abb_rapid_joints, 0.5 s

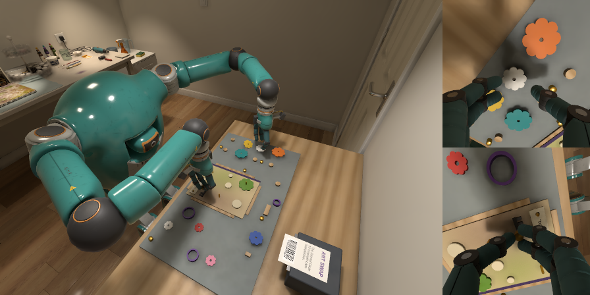R joints 112 47 -72 115 93 -90 -73, 412 -33 57, 1 0 -100, -97 25 0, 2, tips 0 -10 145, 12 10 146, -12 9 146. L joints 101 78 -68 105 -84 89 -1, 510 266 60, 0 0 -100, 61 -79 0, 39, tips 0 28 146, 12 -27 147, -12 -27 146. Torso joints 386. Base. Camera 690 -394 641, -36 64 -67, 88 47 -3
T_ROB_R: MoveAbsJ [111.6,47.5,-71.8,115.4,93.3,-90.4,-72.7], vmax, fine, tool0;
T_ROB_R: g_MoveTo 2.2;
T_ROB_R: Set_thumb [0.0,-9.8,144.9];
T_ROB_R: Set_index [11.5,10.1,145.7];
T_ROB_R: Set_middle [-11.5,8.9,145.8];
T_ROB_L: MoveAbsJ [101.0,77.7,-67.9,104.5,-84.4,89.1,-1.5], vmax, fine, tool0;
T_ROB_L: g_MoveTo 38.5;
T_ROB_L: Set_thumb [0.0,28.5,145.8];
T_ROB_L: Set_index [11.5,-26.8,147.0];
T_ROB_L: Set_middle [-11.5,-27.5,146.0];
Set_torso [386.1];
Set_base [0.0,0.0,0.0];

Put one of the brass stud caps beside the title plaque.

T_ROB_R: MoveAbsJ [113.6,39.4,-73.7,116.2,92.6,-89.3,-63.6], vmax, fine, tool0;
T_ROB_R: g_MoveTo 0.0;
T_ROB_R: Set_thumb [0.0,-6.4,143.6];
T_ROB_R: Set_index [11.5,7.2,144.7];
T_ROB_R: Set_middle [-11.5,6.5,144.9];
T_ROB_L: MoveAbsJ [100.8,78.1,-67.9,104.5,-84.5,89.0,-1.9], vmax, fine, tool0;
T_ROB_L: g_MoveTo 38.2;
T_ROB_L: Set_thumb [0.0,28.5,145.9];
T_ROB_L: Set_index [11.5,-26.7,147.1];
T_ROB_L: Set_middle [-11.5,-27.5,145.9];
Set_torso [385.3];
Set_base [0.1,0.0,0.0];
